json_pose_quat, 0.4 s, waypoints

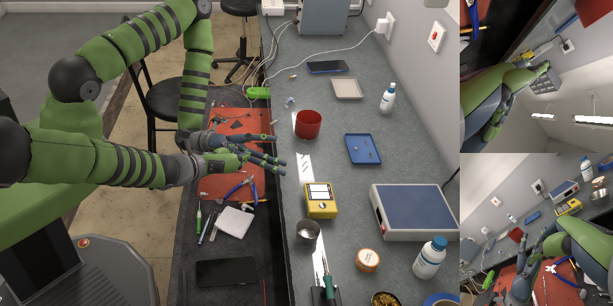R 348 491 171, -44 80 -41, 88 47 -4, 3, tips 17 28 146, 15 59 144, 6 34 82. L 381 530 231, 57 10 82, -80 -18 58, 55, tips 79 -102 100, 37 -166 107, 6 -179 113. Camera 909 -84 895, -52 52 -68, 71 71 0
{"right": {"position": [0.348, 0.491, 0.171], "rotation": [0.473, -0.441, -0.714, -0.268], "gripper": 0.003, "thumb": [0.017, 0.028, 0.146], "index": [0.015, 0.059, 0.144], "middle": [0.006, 0.034, 0.082]}, "left": {"position": [0.381, 0.530, 0.231], "rotation": [0.599, 0.200, 0.227, 0.742], "gripper": 0.055, "thumb": [0.079, -0.102, 0.100], "index": [0.037, -0.166, 0.107], "middle": [0.006, -0.179, 0.113]}}

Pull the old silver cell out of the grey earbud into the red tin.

{"right": {"position": [0.351, 0.488, 0.175], "gripper": 0.002, "thumb": [0.015, 0.022, 0.145], "middle": [0.006, 0.034, 0.083]}, "left": {"position": [0.379, 0.538, 0.231], "rotation": [0.611, 0.160, 0.257, 0.732], "index": [0.037, -0.165, 0.107]}}
